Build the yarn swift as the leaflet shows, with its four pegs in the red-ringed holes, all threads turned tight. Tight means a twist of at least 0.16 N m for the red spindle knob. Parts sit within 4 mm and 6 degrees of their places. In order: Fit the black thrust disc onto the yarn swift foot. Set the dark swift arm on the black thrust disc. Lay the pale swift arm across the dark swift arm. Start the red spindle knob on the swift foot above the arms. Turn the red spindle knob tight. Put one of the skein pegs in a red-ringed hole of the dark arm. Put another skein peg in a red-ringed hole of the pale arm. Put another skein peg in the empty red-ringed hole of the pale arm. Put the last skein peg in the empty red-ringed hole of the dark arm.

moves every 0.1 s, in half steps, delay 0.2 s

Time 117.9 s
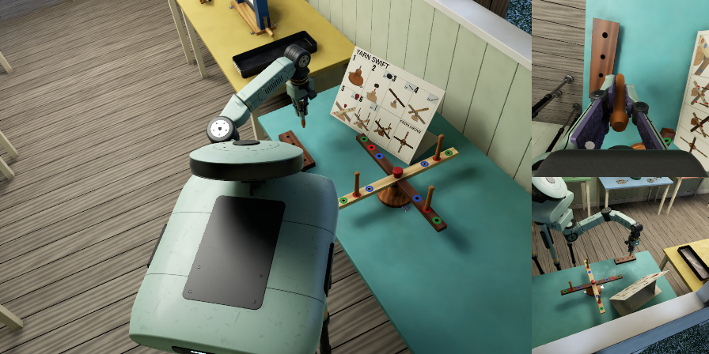C549 R500781569500600500582500557012e434744514

R597490449
R599492447
R599494447
R598494449
R601496447
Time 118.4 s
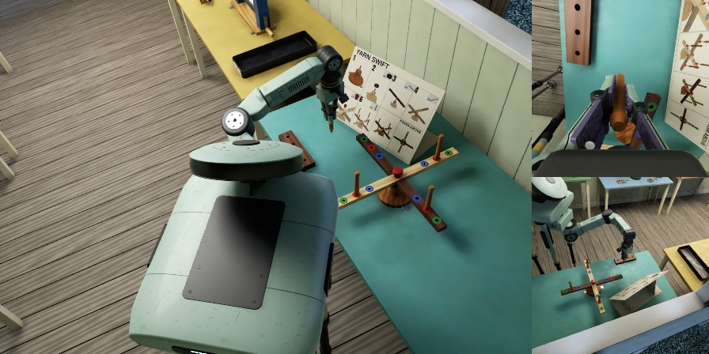C549 R525778555499600500582500557012e449740517

R598500449
R592504452
R571510462
R551512472
R523510486
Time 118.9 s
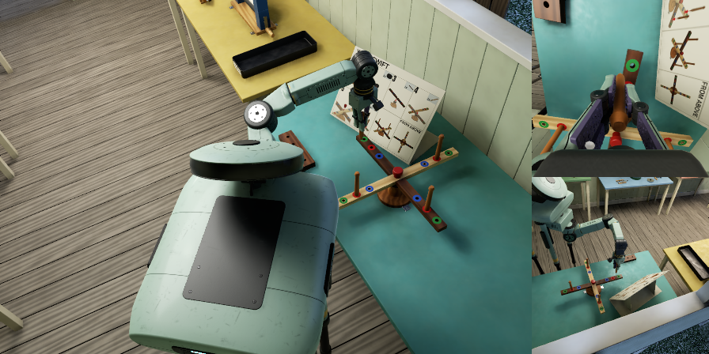C549 R550778542500600500582501557012e467738519

hold
R500500500
hold
hold
R500504500
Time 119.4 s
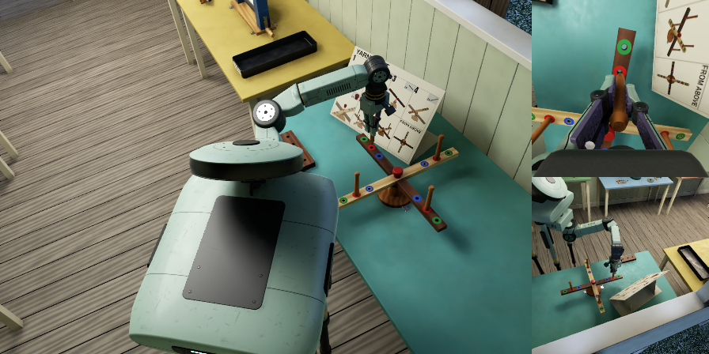C549 R555779539500600500582500557012e469739520

R500510500
R498514500
R498512500
R498510500
R498512498
R500512500
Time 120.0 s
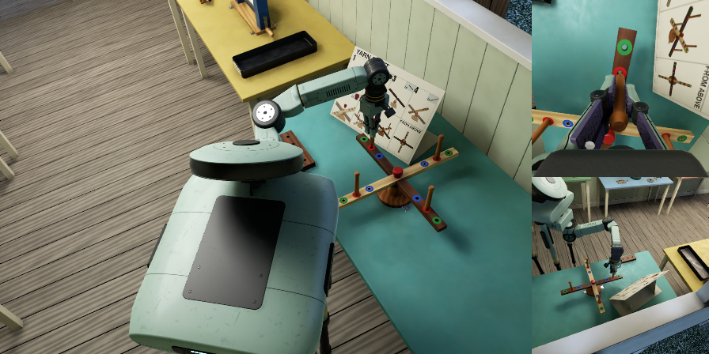C549 R555782539500600500582500557012e468740520

R500512500
R500510500
R500512500
R500512500
R500512500
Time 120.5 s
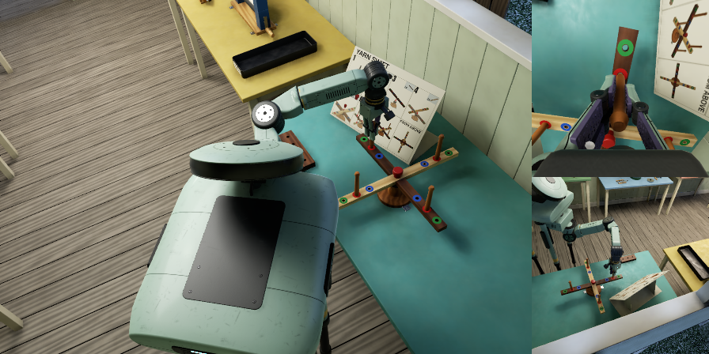C549 R555785539500600500582500557012e468741521

R500512500
R500510500
hold
hold
hold
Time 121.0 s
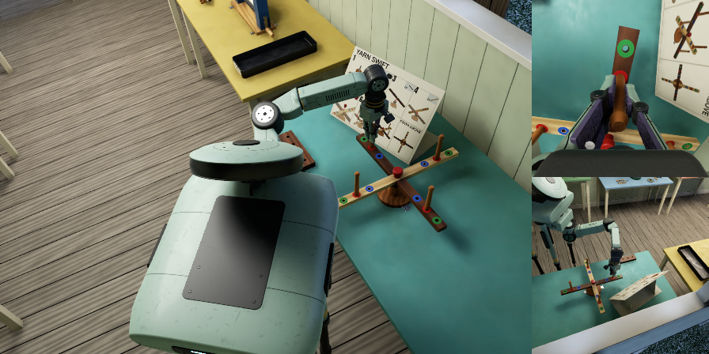C549 R555788539500600500582500557012e468743521

R500500500500500500520
hold
hold
hold
hold
hold
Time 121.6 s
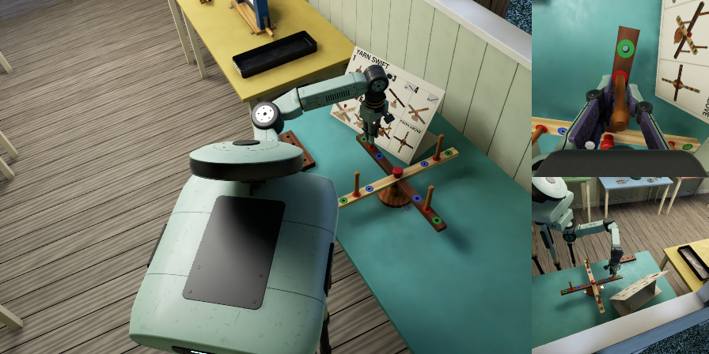C549 R555788539500600500582500557028e468743521

hold
hold
R500476500
R500450500500500500528
R500424500
R498410498
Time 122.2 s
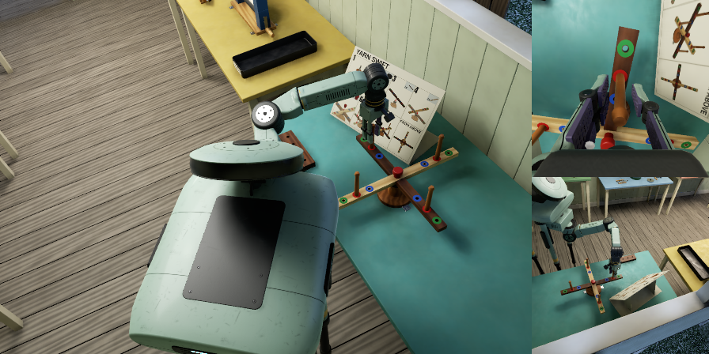C549 R555783539500600500582500557032e468741520

R490408488
R481416476
R467428461
R459444451e460464475
R462466455
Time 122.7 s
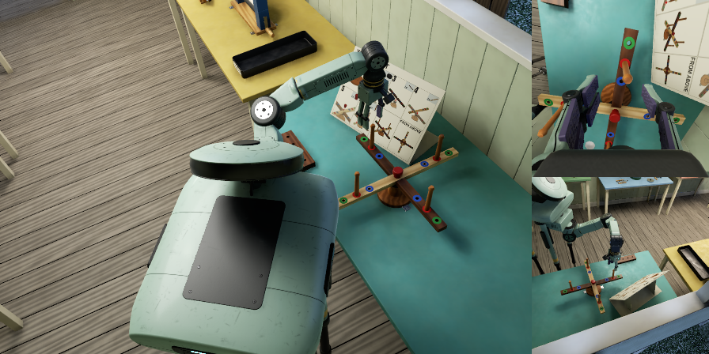C549 R551761534500600500582500557060e468731515

R474486470
R488498487
hold
hold
hold
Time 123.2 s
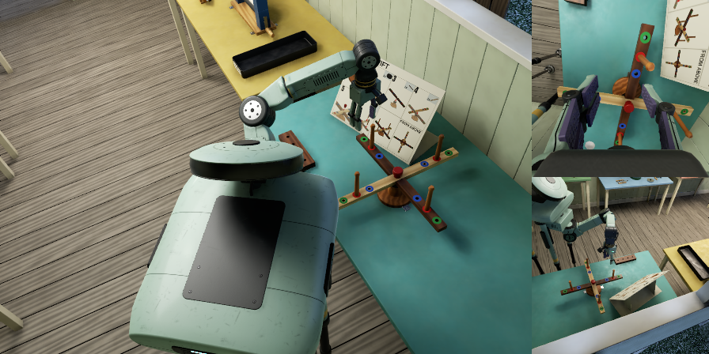C549 R545756527500600500582500557060e462727512

R500502500
hold
hold
hold
hold
hold
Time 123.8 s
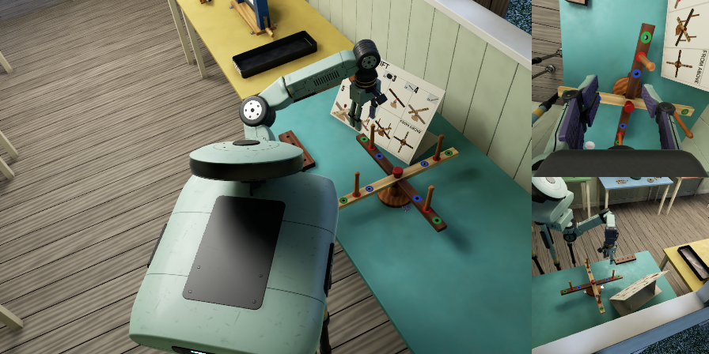C549 R545757527500600500582500557060e462727513

hold
hold
hold
hold
hold
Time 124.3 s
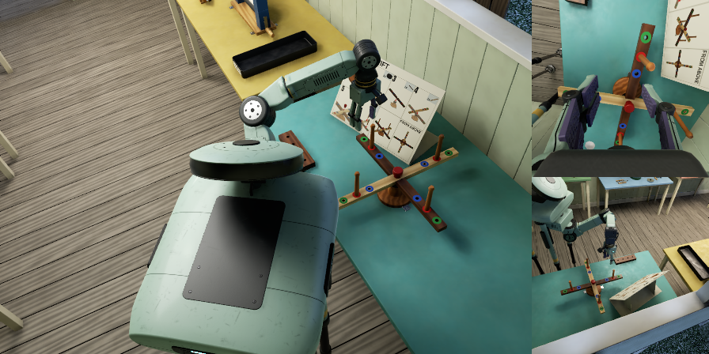C549 R545757527500600500582500557060e462727513

done
